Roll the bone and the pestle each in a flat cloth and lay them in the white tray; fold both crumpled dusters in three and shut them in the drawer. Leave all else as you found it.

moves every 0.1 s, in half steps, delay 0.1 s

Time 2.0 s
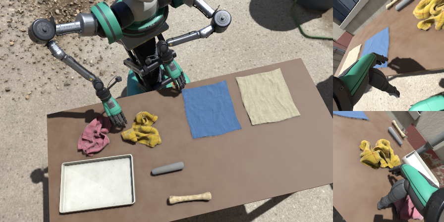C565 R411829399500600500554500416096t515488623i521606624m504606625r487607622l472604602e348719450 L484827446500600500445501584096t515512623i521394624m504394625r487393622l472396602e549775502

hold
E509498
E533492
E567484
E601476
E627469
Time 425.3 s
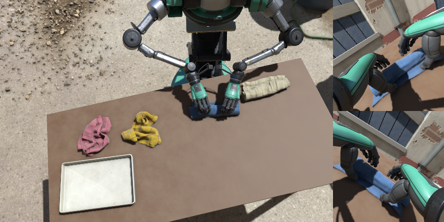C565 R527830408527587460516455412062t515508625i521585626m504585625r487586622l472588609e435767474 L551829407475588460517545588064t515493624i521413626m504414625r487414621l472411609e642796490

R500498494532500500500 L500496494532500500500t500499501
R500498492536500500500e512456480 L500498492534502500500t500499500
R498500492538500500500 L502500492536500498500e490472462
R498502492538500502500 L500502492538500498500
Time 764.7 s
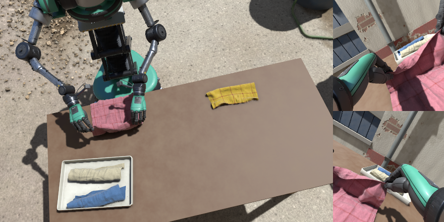C565 R380810373536580452524443421000t515542626i522553626m504547626r487547622l472549609e294781471 L434818384485580442491557582000t515462626i520448626m504449626r487454622l473451609e461805513

R493532535496500499500e483530525 L496520520496498499500
R493532533496500499500 L494520519496498501500
R493534535 L496520520
R493532535498500498500 L496520520496500499500
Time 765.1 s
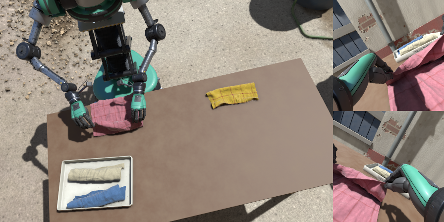C565 R379816380536579450523440423000t515542626i522553626m504547626r487547622l472549609e290786476 L434822388486579440490559580000t515462626i520448626m504449626r487454622l473451609e460808517

R493530535496500497500 L496518518496500499500
R493530533 L496518518
R494528531498502500500 L497514516498500502500
R494526529498500500500 L497514516498500500500
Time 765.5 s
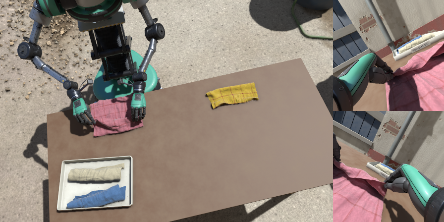C565 R377822387537577449522439424000t515542626i522553626m504547626r487547622l472549609e288792482 L433826391486578438490561579000t515462626i520448626m504449626r487454622l473451609e459811522

R494526529498500500500 L497512516498500500500
R494526529498500500500 L497510516498498500500
R494524529 L497512516496498499500
R496524530496500497500 L497512516
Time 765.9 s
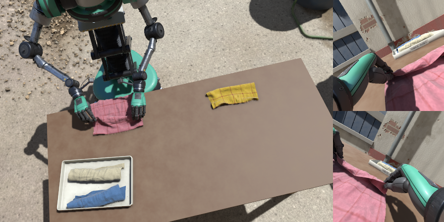C565 R376827393537577448522438425000t515542626i522553626m504547626r487547622l472549609e286796487 L432829394486577437490562578000t515462626i520448626m504449626r487454622l473451609e457814525

R495522525e492514521 L497512514
R496520522 L498508512498500502500
R497512516 L498506508
R498510510 L499504506
